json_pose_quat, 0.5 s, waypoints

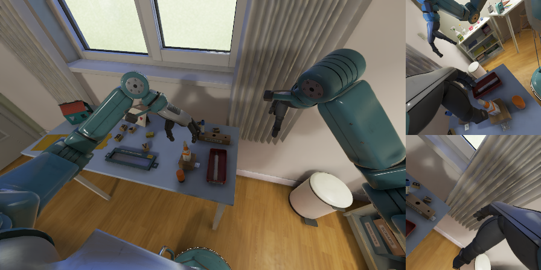R 565 -107 247, 0 0 -100, 100 0 0, 96, tips 15 -12 123, 21 106 124, 4 106 125. L 459 185 183, -4 -3 -100, -28 96 -2, 62, tips 15 -8 124, 24 -86 125, 7 -86 125. Base. Camera 167 23 547, 66 20 -73, 29 -96 0
{"right": {"position": [0.565, -0.107, 0.247], "rotation": [0.000, -0.707, -0.707, 0.000], "gripper": 0.096, "thumb": [0.015, -0.012, 0.123], "index": [0.021, 0.106, 0.124], "middle": [0.004, 0.106, 0.125]}, "left": {"position": [0.459, 0.185, 0.183], "rotation": [0.020, 0.139, -0.990, 0.011], "gripper": 0.062, "thumb": [0.015, -0.008, 0.124], "index": [0.024, -0.086, 0.125], "middle": [0.007, -0.086, 0.125]}, "base": [0.000, 0.000, 0.000]}

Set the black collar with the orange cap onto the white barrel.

{"left": {"position": [0.387, 0.182, 0.139], "rotation": [0.002, 0.076, -0.997, 0.003], "gripper": 0.063, "index": [0.023, -0.085, 0.125]}}
